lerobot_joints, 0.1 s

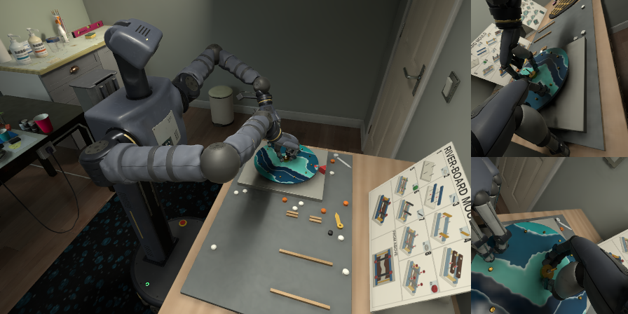R joints 100 -2 -103 90 64 -59 70, 504 179 70, 0 1 -100, 83 55 0, 18, tips 10 31 123, 24 63 125, 5 64 125, -10 43 56, -22 42 51. L joints 37 96 -47 125 116 -41 -43, 402 299 62, 8 -10 -99, -52 85 -12, 96, tips 15 12 123, 24 -106 124, 6 -106 125, -10 -40 66, -21 -39 60. Torso joints 641. Base. Camera 609 -623 742, -28 72 -64, 95 32 -5
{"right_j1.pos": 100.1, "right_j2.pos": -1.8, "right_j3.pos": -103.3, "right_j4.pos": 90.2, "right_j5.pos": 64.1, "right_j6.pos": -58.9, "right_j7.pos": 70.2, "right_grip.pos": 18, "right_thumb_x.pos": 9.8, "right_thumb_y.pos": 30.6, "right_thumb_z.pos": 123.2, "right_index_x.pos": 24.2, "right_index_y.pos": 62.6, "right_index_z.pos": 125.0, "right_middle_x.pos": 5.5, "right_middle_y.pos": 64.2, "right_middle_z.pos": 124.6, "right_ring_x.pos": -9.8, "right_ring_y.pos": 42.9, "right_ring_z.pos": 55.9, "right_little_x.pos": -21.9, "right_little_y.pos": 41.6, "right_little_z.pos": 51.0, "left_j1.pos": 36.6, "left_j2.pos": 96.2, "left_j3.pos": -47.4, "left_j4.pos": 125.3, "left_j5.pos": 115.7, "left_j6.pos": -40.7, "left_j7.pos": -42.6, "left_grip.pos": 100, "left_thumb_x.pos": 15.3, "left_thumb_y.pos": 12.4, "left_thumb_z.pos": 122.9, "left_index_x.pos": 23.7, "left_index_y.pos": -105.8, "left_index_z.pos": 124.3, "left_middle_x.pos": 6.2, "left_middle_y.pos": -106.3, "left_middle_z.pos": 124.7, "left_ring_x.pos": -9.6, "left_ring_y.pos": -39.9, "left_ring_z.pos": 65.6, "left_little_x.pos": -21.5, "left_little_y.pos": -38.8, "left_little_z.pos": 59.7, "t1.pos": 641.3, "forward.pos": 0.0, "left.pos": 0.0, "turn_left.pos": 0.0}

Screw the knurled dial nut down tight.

{"right_j1.pos": 100.1, "right_j2.pos": -1.9, "right_j3.pos": -103.3, "right_j4.pos": 89.7, "right_j5.pos": 64.2, "right_j6.pos": -59.4, "right_j7.pos": 70.1, "right_grip.pos": 3, "right_thumb_x.pos": 28.4, "right_thumb_y.pos": 67.7, "right_thumb_z.pos": 104.1, "right_index_x.pos": 20.3, "right_index_y.pos": 43.5, "right_index_z.pos": 116.9, "right_middle_x.pos": 4.7, "right_middle_y.pos": 46.3, "right_middle_z.pos": 115.7, "right_ring_x.pos": -9.9, "right_ring_y.pos": 43.2, "right_ring_z.pos": 55.7, "right_little_x.pos": -21.3, "right_little_y.pos": 40.8, "right_little_z.pos": 51.3, "left_j1.pos": 36.4, "left_j2.pos": 95.6, "left_j3.pos": -47.1, "left_j4.pos": 125.1, "left_j5.pos": 114.5, "left_j6.pos": -41.8, "left_j7.pos": -41.6, "left_grip.pos": 100, "left_thumb_x.pos": 15.2, "left_thumb_y.pos": 11.7, "left_thumb_z.pos": 123.5, "left_index_x.pos": 23.6, "left_index_y.pos": -105.7, "left_index_z.pos": 124.6, "left_middle_x.pos": 6.6, "left_middle_y.pos": -99.7, "left_middle_z.pos": 126.2, "left_ring_x.pos": -9.7, "left_ring_y.pos": -39.9, "left_ring_z.pos": 65.5, "left_little_x.pos": -21.3, "left_little_y.pos": -38.7, "left_little_z.pos": 59.7, "t1.pos": 641.1, "forward.pos": 0.0, "left.pos": 0.0, "turn_left.pos": 0.0}
